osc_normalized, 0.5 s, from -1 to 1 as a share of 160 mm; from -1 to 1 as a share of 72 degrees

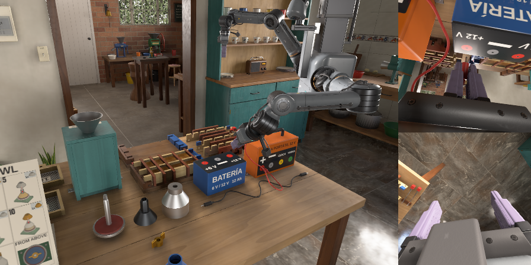R 540 -377 415, 0 0 -100, 0 -100 0, 94. L 457 527 173, 42 -58 -69, 81 58 0, 12. Base. Camera 505 1534 638, 9 -92 -38, -99 -11 1

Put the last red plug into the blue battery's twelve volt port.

[0.000, 0.000, 0.000, 0.000, 0.000, 0.000, -1.00, 0.051, -0.059, -0.033, 0.000, 0.000, 0.000, 1.00, 0.000, 0.000, 0.000]
